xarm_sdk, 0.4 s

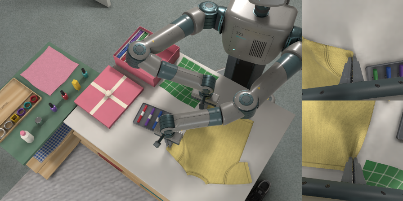R 427 -108 15, 0 0 -100, -3 -100 0, 4. L 673 -196 15, 0 0 -100, -4 -100 0, 3. Base. Camera 1136 56 1527, -38 -26 -89, -42 90 -8
right.set_servo_cartesian([426.6, -108.4, 14.6, -179.8, -0.2, -1.8])
right.set_gripper_position(24)
left.set_servo_cartesian([672.7, -195.7, 15.2, -179.8, 0.1, -2.4])
left.set_gripper_position(19)
base.move(0.0, 0.0, 0.0)

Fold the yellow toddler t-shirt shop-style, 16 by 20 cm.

right.set_servo_cartesian([426.6, -105.4, 26.2, -179.8, -0.2, -1.9])
right.set_gripper_position(2)
left.set_servo_cartesian([672.8, -184.3, 48.7, -180.0, 0.1, -2.4])
left.set_gripper_position(5)
